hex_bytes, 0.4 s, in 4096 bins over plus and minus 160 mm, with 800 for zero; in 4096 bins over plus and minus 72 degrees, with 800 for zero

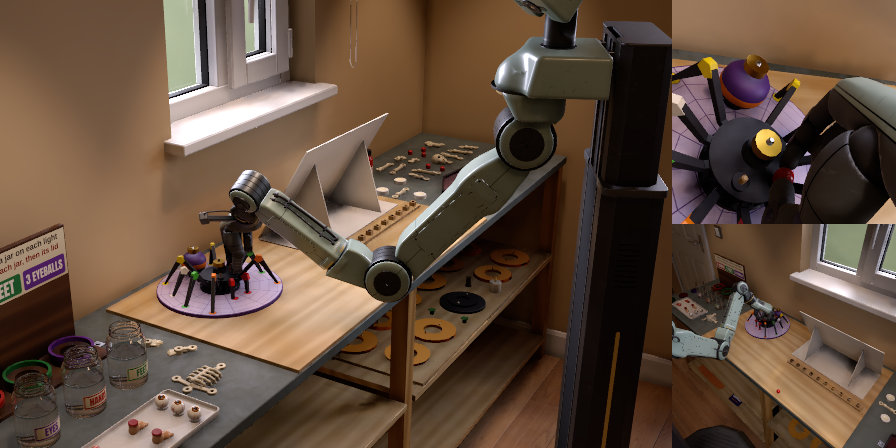R -228 916 2001, -1 100 -1, -26 1 97, 4, tips 22 39 129, 24 69 131, 8 54 76, -14 52 67. Base. Camera 979, 0 37 93, 100 -1 0

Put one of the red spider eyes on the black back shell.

8017FE815800800800FFF8048267EA80D7D27E28007F980D8007F980D800800800
